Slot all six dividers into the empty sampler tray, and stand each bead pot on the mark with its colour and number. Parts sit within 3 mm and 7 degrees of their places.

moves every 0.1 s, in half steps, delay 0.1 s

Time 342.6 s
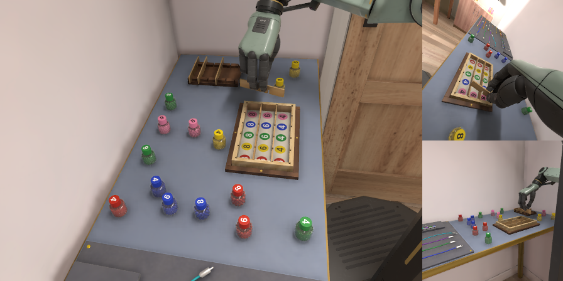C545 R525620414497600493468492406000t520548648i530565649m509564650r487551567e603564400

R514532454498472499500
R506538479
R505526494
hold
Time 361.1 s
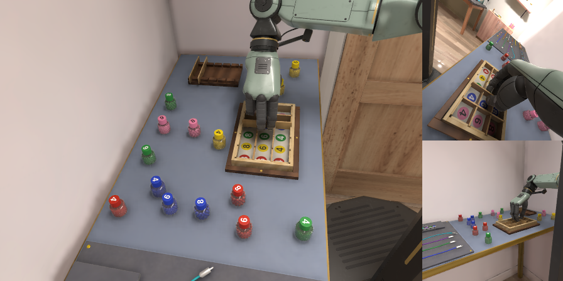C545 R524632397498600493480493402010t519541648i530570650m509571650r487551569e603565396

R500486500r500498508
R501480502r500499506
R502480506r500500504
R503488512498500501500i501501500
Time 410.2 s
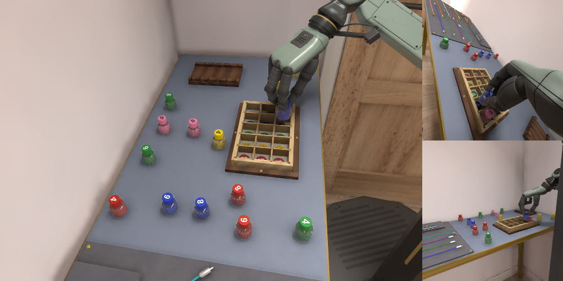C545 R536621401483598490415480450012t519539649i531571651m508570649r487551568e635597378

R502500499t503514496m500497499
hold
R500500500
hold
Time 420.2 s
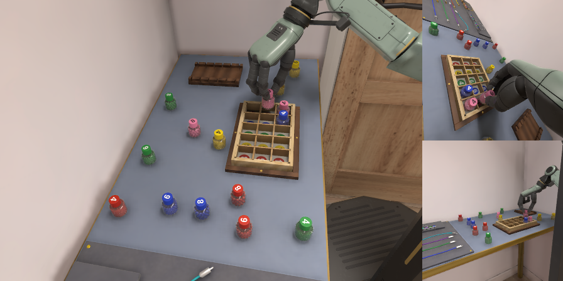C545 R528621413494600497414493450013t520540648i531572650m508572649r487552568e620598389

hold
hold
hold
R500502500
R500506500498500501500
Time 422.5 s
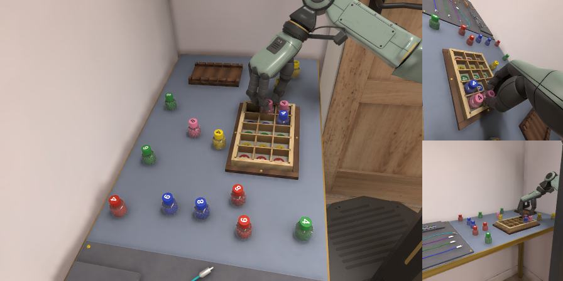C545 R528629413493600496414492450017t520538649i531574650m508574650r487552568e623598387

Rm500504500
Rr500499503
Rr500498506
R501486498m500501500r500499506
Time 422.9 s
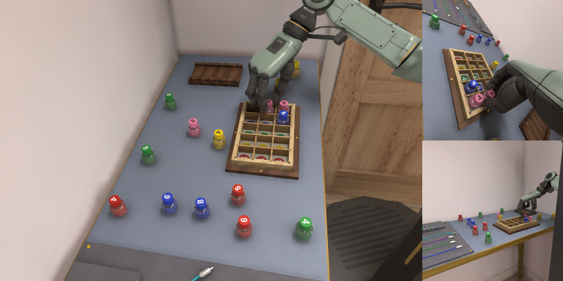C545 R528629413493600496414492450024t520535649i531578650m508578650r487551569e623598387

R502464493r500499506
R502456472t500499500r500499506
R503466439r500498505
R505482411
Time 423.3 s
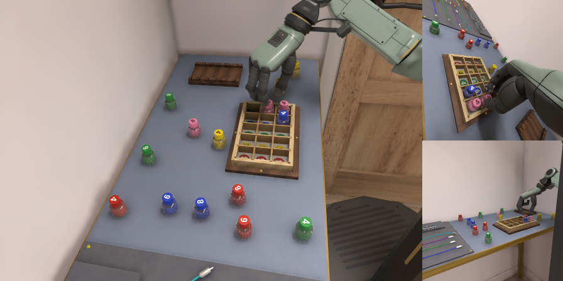C545 R528622408493600496414492450025t520534648i531578650m508578650r487549578e624598386

R505494398
R507498396
R506500400
R507500402
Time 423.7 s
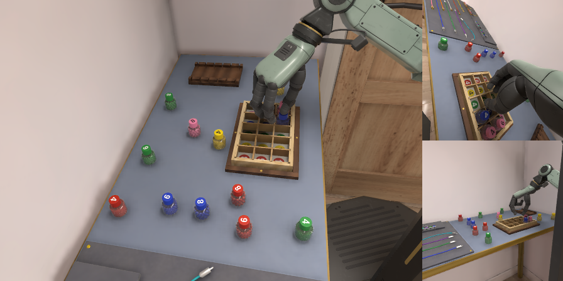C545 R529620386494600497414493450025t519534648i531578650m508578650r487548579e634597384

R505500405
R506500407
R506500407498500501500
R504502407
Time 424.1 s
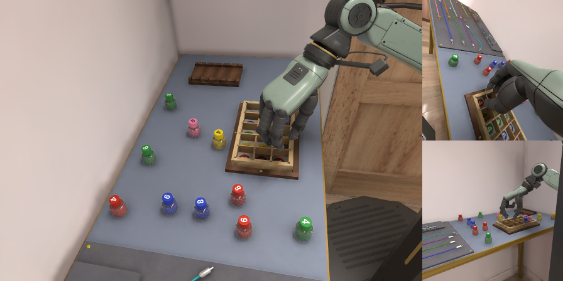C545 R531620364494600497414493450025t519534648i531578650m508578650r487548579e638597388

R504500407
R505500405
R504500407
R505502411
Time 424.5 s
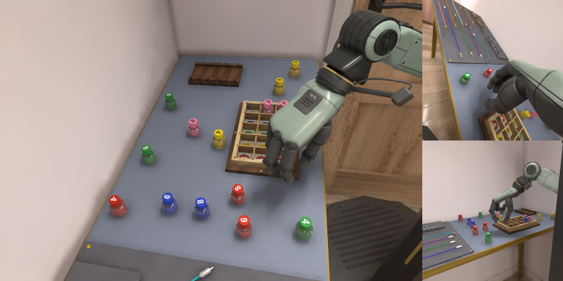C545 R532620341493600497414493450025t519534648i531578650m508578650r487548579e634597391

R505508424499500498500
R503516447
R502520470
R501512489498498501500
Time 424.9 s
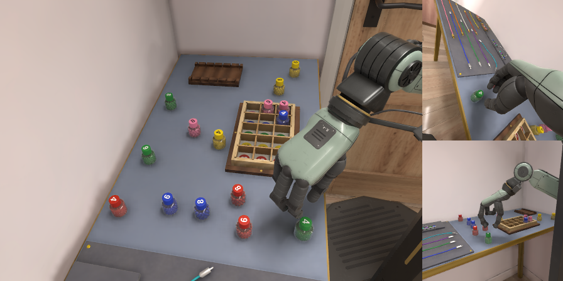C545 R533623329494600497414494450025t519534648i531578650m508578650r487548579e629598391

R500502500
hold
hold
hold
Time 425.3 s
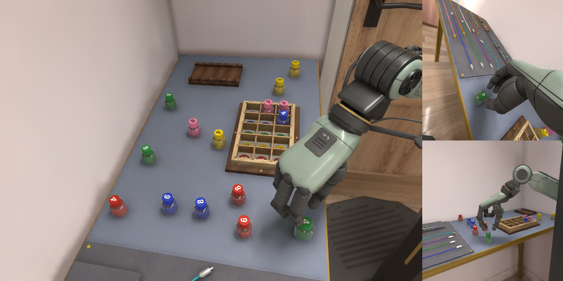C545 R533624328494600497414493449025t519534648i531578650m508578650r487548579e629598391

R504512493
R509526487
R507530489
R503526495
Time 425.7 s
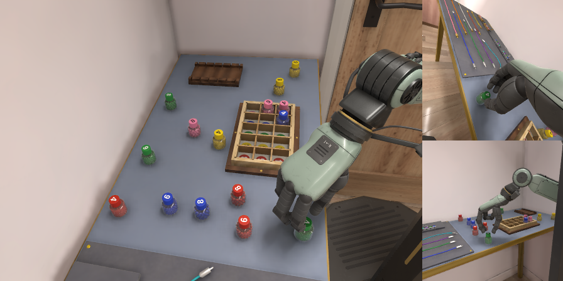C545 R534629326494600497414493449025t519534648i531578650m508578650r487548579e630598392

R502516499
hold
hold
R500500500
Rt500501500i500498500m500498500
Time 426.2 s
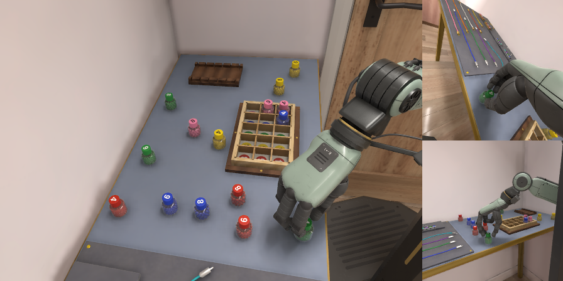C545 R534630326494600497414493449025t519534648i531578650m508578650r487548579e631598392

Rt500505500i500495500m500495500
hold
Rt500504500i500495500m500495500
Rt500504500i499495500m500495500
Rt500499500i499500500m500495500
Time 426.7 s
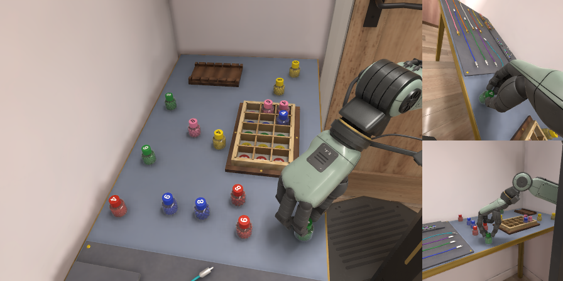C545 R534630326494600497414493449015t519538649i531573651m508571650r487548579e631598392

Rm500495500
Rt500504499i500497499m500499499
Rt501509498i500494499m500499499r500500498
Rr500500496
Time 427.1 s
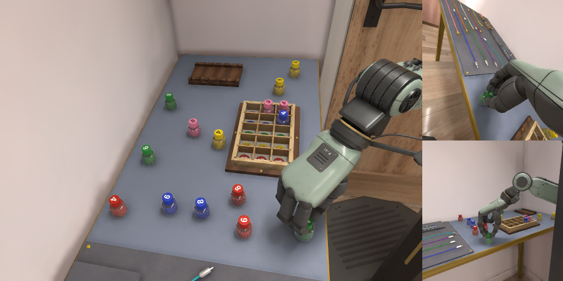C545 R534630326494600497414493449014t519538649i531572650m508570650r487548579e631598392

Rt501509498m500497499
Rt501509498r500500496
R500496500i499495498r500500497
R500480500r500500497
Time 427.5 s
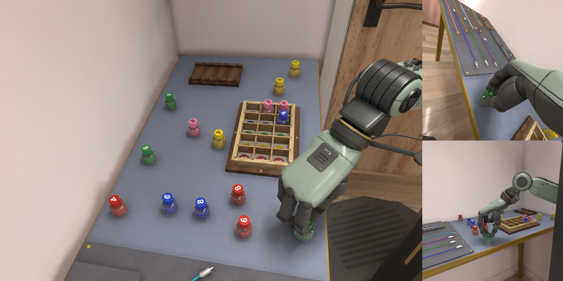C545 R534629326494600497414493449013t519539649i531572650m508570650r487548573e631598392

R501458502m499497498r500501497
R501438510
R499430523r500501497
R498444551t502510497i498494498r500501497
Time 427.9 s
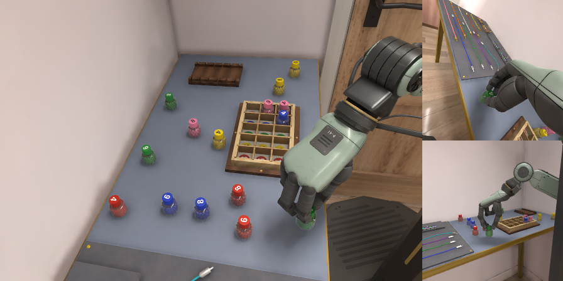C545 R534616330494600496414493449013t519539649i531572650m508569649r487550570e629598391

R498464578t502511497i498493498m500497499
R500484592t502512497r500501498
R500496594i499492498r500502499
R500500592t502511497
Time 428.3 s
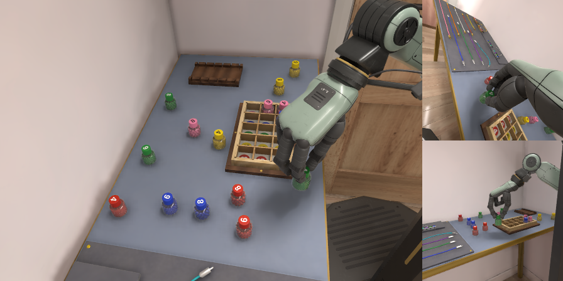C545 R534613348494600496414493449012t519540648i531572650m508570649r487551568e634597390

R499500590
R499502590
R497502590
R499500588
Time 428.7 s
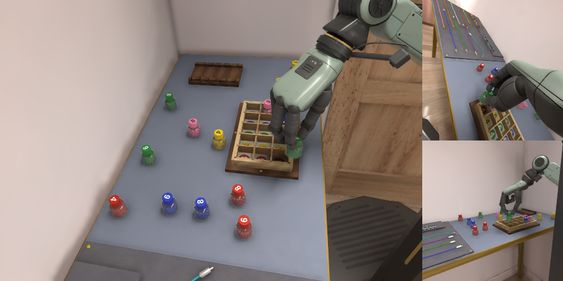C545 R534613370494600496414493449012t519539648i531572651m508570649r487552567e637597386

R499500588
R498506586
R498518578
R499530559
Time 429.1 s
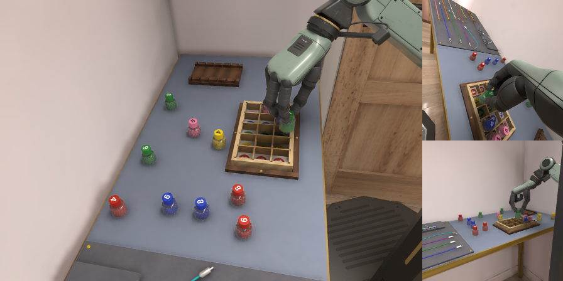C545 R534615388494600496414492449012t519539648i531572651m508570649r487552567e634597383

R499536534
R500532513
R501518502
hold
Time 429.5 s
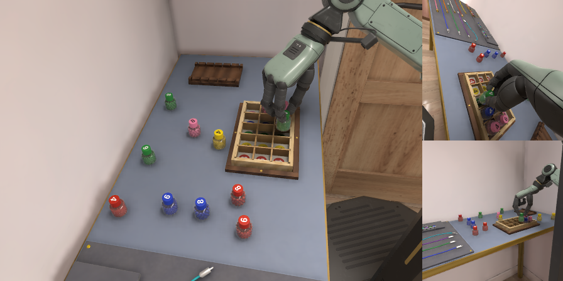C545 R534621391494600496414493449012t519539648i531572651m508570649r487552567e634597382

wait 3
Ri498491497
hold
hold
R498504501496500501500
R496508501494500502500
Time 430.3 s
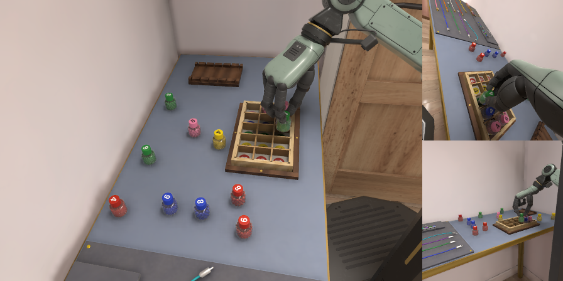C545 R534621391494600496414493449012t519539649i531572650m508569649r487552567e635597382

R496510501
R498514501
R500520500
R502522499
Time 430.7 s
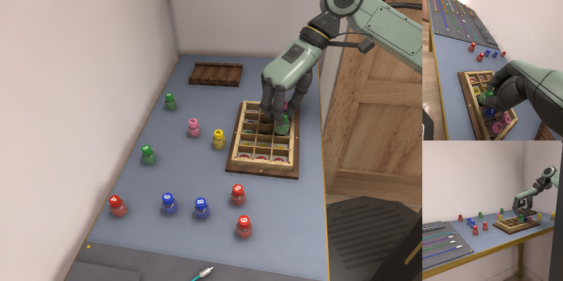C545 R533625391494600494414491449012t519539649i531572650m508569649r487552567e635597381

R500520500
R500516500
R500510500
R500504500
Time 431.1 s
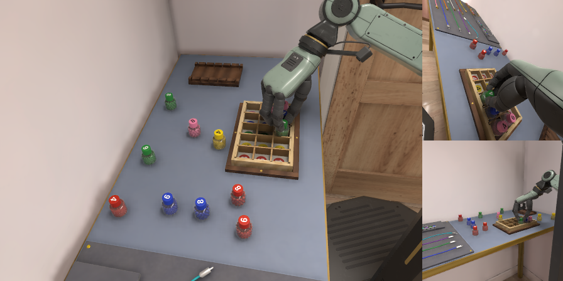C545 R533628391494600494414491449012t519539649i531572650m508569649r487552567e636597381

R500502500
hold
hold
Rt502508498i498493498m500498500
Rt501503499i499498499m500499500
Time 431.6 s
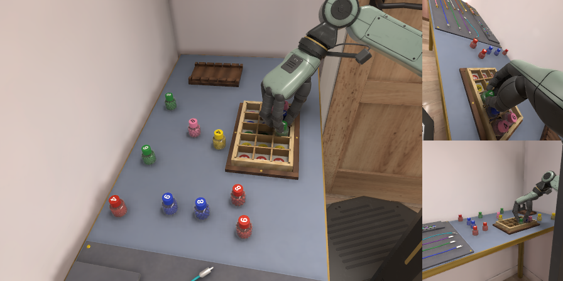C545 R533628391493600494414491449012t519539649i531572650m508569649r487552567e636597381

R500502500t500499500i500501500m500501500
hold
Ri500501500m500501500
Rt500499500i500501500m500501500
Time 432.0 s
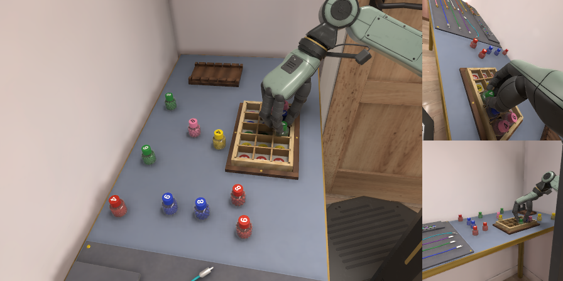C545 R533629391493600494414491449015t519538649i531574651m508571650r487552567e636597381

Rt500497500i500503500m500504500
Rt500494500i500507500m500508500r500498503
Rt500496500i500505499r500497507
Rt500499500i500502499r500497508
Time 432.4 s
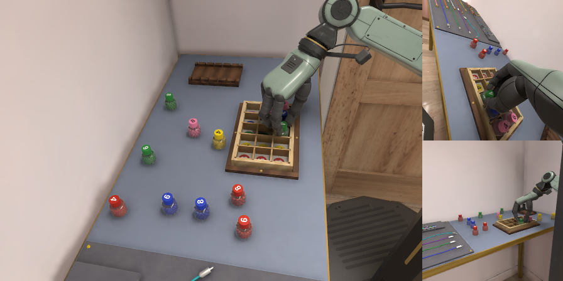C545 R533629391493600494414491449026t519533649i531579650m508578650r487550571e636597381

R500496500r500498507
R498476499r500499505
R489458493r500500504
R466460477
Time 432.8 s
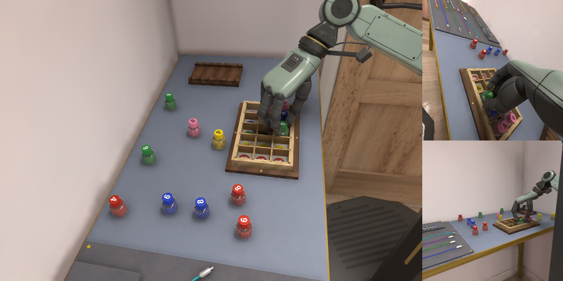C545 R533625391493600494414491449026t519534649i531579650m508579650r487548578e635597382

R440474459
R424488447
R417496443500500500500
R414498440
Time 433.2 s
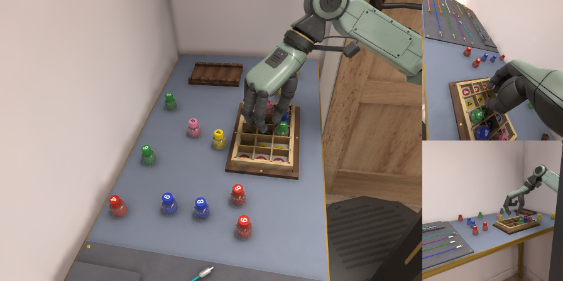C545 R519620381494600495414492449026t519534649i531579650m508579650r487548580e622598387

R415498439
R416500441501500502500
R414500442
R414500442
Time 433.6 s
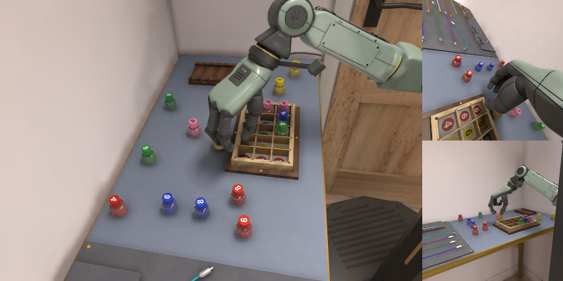C545 R500620368495600496414493449026t519534649i531579650m508579650r487548580e604596387

R416500441
R416500441501500502500
R417500443
R422502446
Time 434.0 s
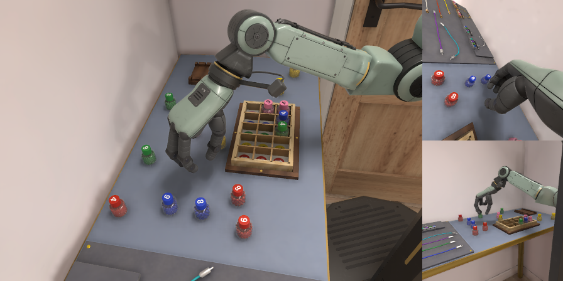C545 R481620355495600496414494449026t519534649i531579650m508579650r487548580e587591383

R432506453501502502500
R451514469
R470520484
R488516493
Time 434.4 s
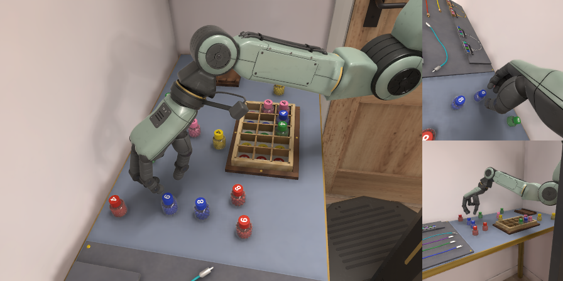C545 R468622346495600497414494450026t519534649i531579650m508579650r487548580e577587380

hold
hold
hold
R500500500
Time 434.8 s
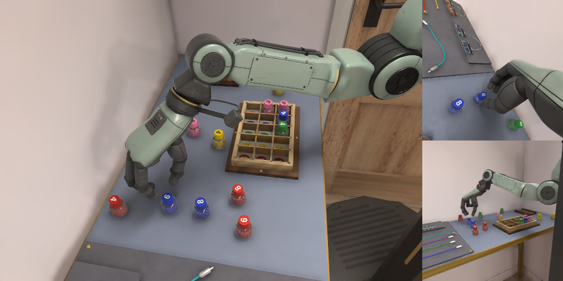C545 R467624345494600497414493450026t519534649i531579650m508579650r487548580e577587380

hold
hold
R505508494
R507516489
R507520489
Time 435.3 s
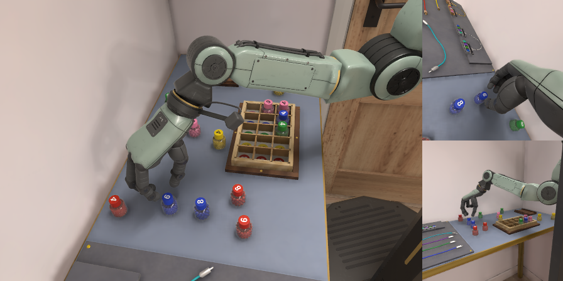C545 R468626344494600497414493450026t519534649i531579650m508579650r487548580e578587379

R506520492
R503518495
R501516498
R502512499
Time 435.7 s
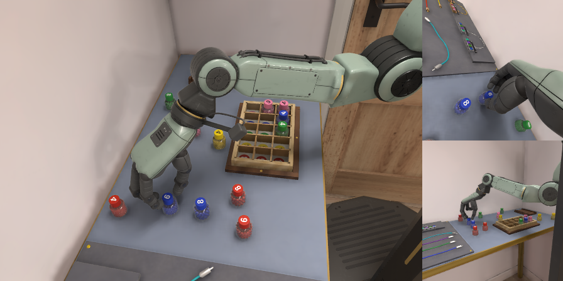C545 R468630343494600497414493450026t519534649i531579650m508579650r487548580e579588379

hold
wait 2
Rt500504500i500497500m500497500
Rt500505500i500496500m500495500
Ri500496500
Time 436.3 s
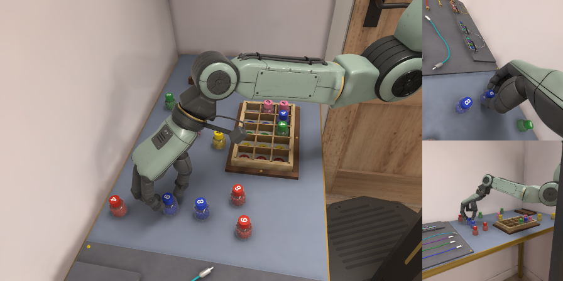C545 R468630343494600497414493450021t519537649i531577650m508576650r487548580e579588379

Rt500504500i500496500m500495500
Rt500504500i500496500m500495500
Rt500499500i500496500m500495500
Rt501503499i499500500m500499499
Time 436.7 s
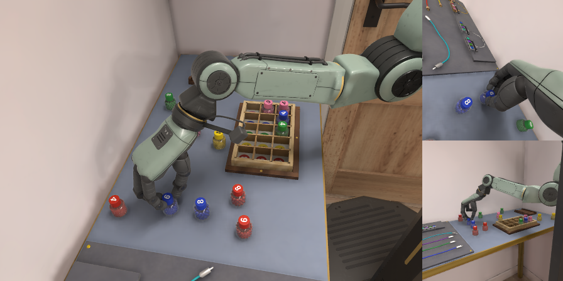C545 R468630343494600497414493450015t519538649i531573650m508571650r487548580e579588379

Rt501508497i499499499m500498498r500500498
Rt501513497i499497499m500497498r500500496
Rt501512497i499495498m500496498
Rr500500496
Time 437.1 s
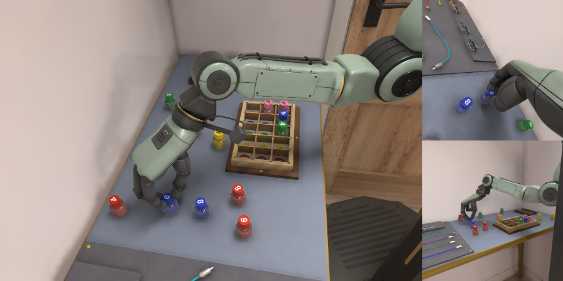C545 R468630343494600497414493450013t520541648i531574650m508572650r487549576e579588379

Ri499494498m500495498r500500497
R500486500r500500497
R500464500t500510497r500501497
R504442505
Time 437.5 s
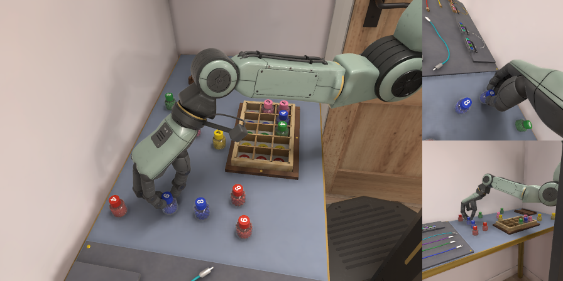C545 R469625343494600497414493450013t520541648i531574650m508572649r487549572e579588379

R515426514r500501497
R533434534
R552460558r500501497
R567482572
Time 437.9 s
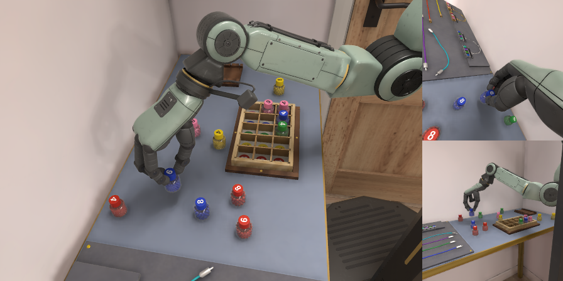C545 R475614350493600497414492450013t519541648i531574650m508572649r487550569e583590382

R573494577
R575500576r500501499
R575502576
R573502577
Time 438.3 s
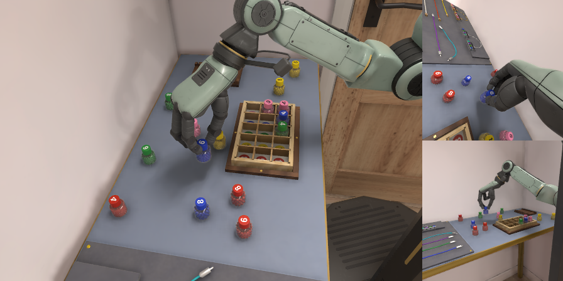C545 R492613367493600496414492450013t519541648i531574650m508572649r487551568e597595387

R573502577
R573502577
R573502577
R573502579
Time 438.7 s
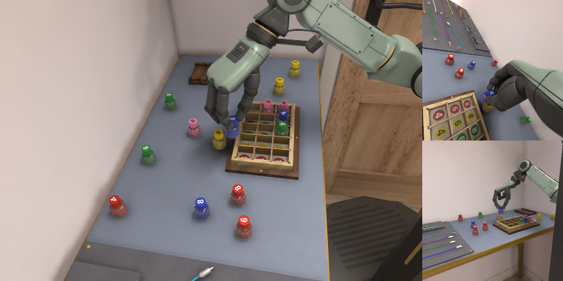C545 R510613386493600496414492450013t519541648i531574650m508572649r487551567e610597390

R573502579
R569508571
R560520564
R545530547
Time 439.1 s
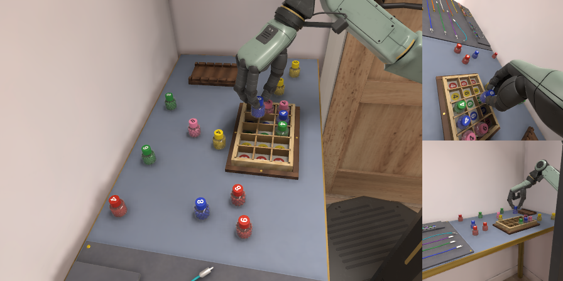C545 R523614399493600496414492450013t519541648i531574650m508572649r487551567e620598388

R524540524
R507534508
R502516501
hold
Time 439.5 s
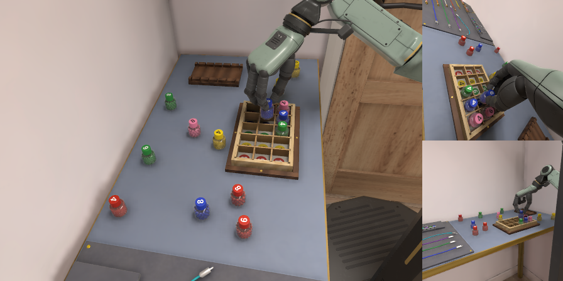C545 R526621403494600496414493450013t519541648i531574650m508572649r487551567e623598387

R500500500
hold
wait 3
R501504502
R501510502
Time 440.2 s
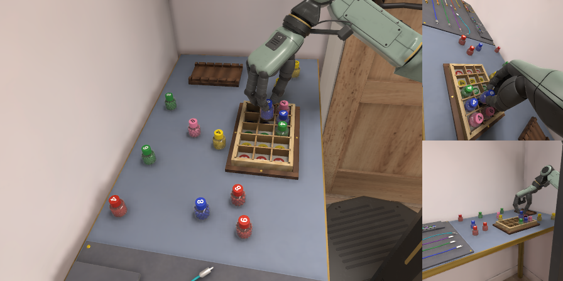C545 R526621403494600497414493450013t519541648i531574650m508572649r487551567e623598387

R501514502
R500516500
R500520500
R500522500
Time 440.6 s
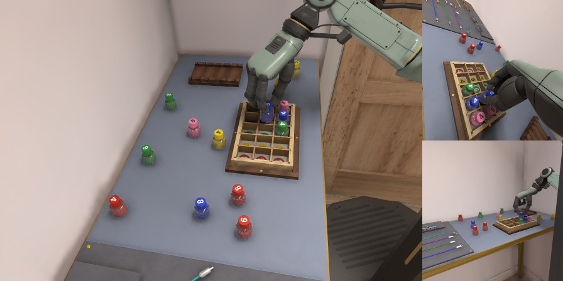C545 R526624403494600497414493450013t519541648i531574650m508572649r487551567e624598386

R502518499
R502516499
R500510500
R500506500
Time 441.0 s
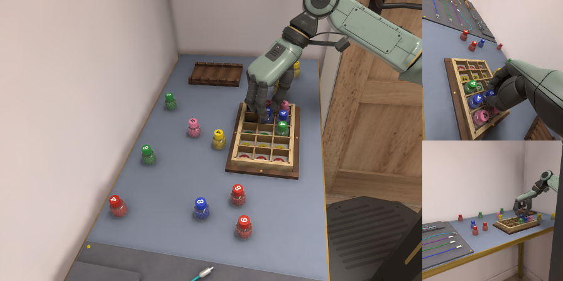C545 R526628403494600497414493450013t519541648i531574650m508572649r487551567e626598385

hold
hold
hold
Rt500505498i500497499m500498499
R500500500t499500500i500499500m500499500
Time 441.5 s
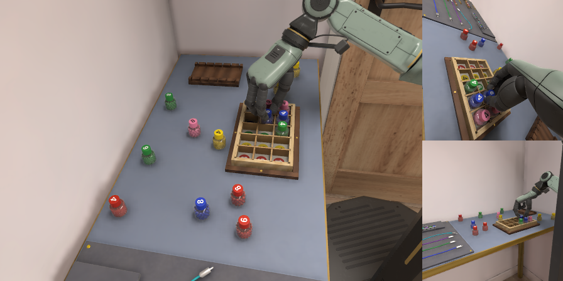C545 R526629403494600497414493450013t519540648i531574650m508572650r487551567e626598385

Rt500499500i500501500m500501500
hold
Rt501500500i500502500m500501500
R500500500t500499500m500502500
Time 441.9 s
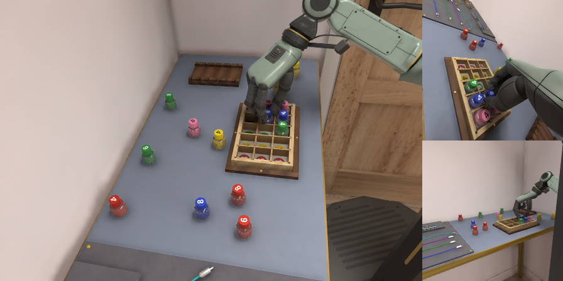C545 R526629403494600497414493450016t519539649i531576650m508574650r487551567e626598385

Rt500496500i500505500m500505500
Ri500503500
Rt500497500r500498504
Rt500498500r500499506
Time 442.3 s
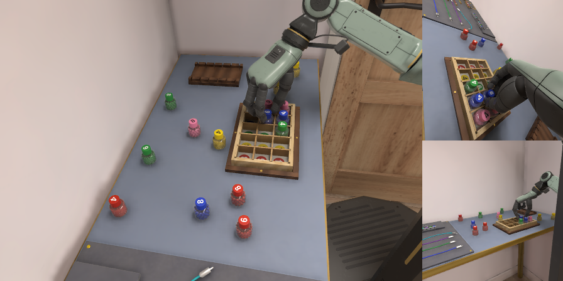C545 R526629403494600497414493450024t519535649i531579650m508578650r487551568e626598385

R498488501i500499500r500499507
R494464500r500499507
R473456500r500499506
R437466500r500499504
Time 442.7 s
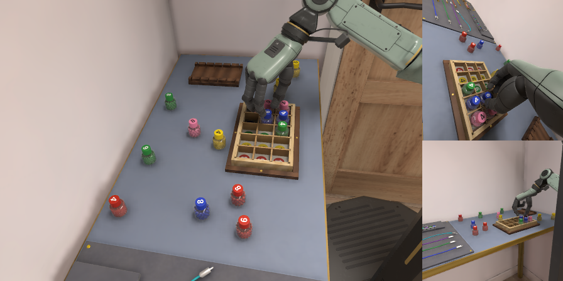C545 R523623403494600497414493450025t519534649i531578650m508578650r487549577e622598387

R410482499
R398494499
R393498498r500500501
R393498496
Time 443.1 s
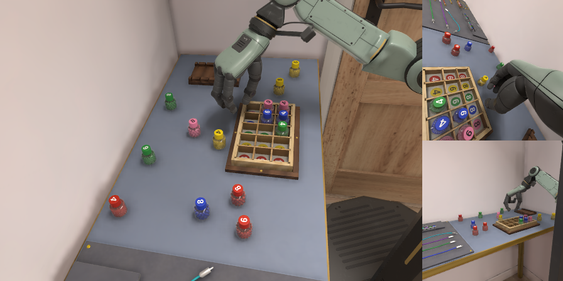C545 R499620403495600497414494450025t519534649i531578650m508578650r487549580e603596395

R397500497
R406502499
R425508499
R450518500
